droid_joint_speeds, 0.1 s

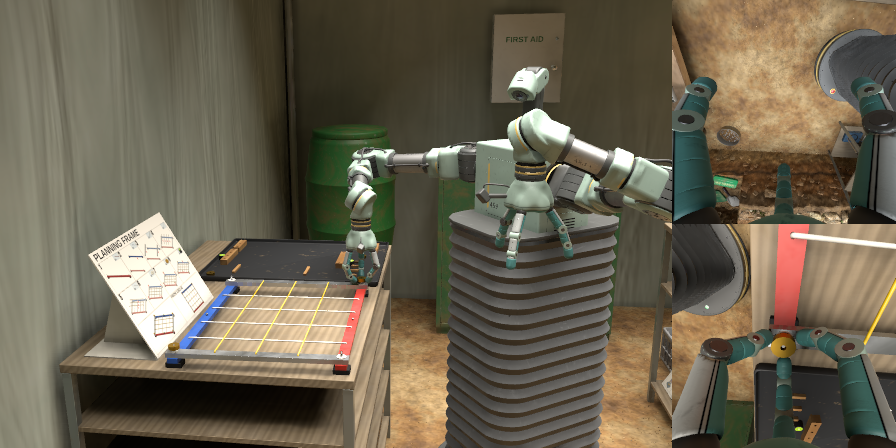R joints 83 61 -99 124 -130 95 -87, 391 -290 60, 0 0 -100, 53 -85 0, 30, tips 0 -22 147, 20 12 147, -20 12 146. L joints 119 72 -90 108 -132 148 -111, 383 417 327, 0 0 -100, 0 -100 0, 142, tips 0 82 147, 71 -41 147, -71 -41 147. Torso joints 357. Base. Camera 1287 1457 743, -41 -88 -26, -90 43 -2

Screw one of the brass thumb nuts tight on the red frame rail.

[0.49, -0.05, -0.55, 0.02, 0.25, -0.31, -1.98, 0.85, 0.000, 0.020, 0.000, -0.024, -0.023, 0.001, 0.024, -0.023, 0.001, 0.06, -0.02, -0.03, -0.03, -0.02, 0.06, -0.05, 0.00, 0.000, 0.000, 0.000, 0.000, 0.000, 0.000, 0.000, 0.000, 0.000, -0.018, 0.000, 0.000, 0.00]
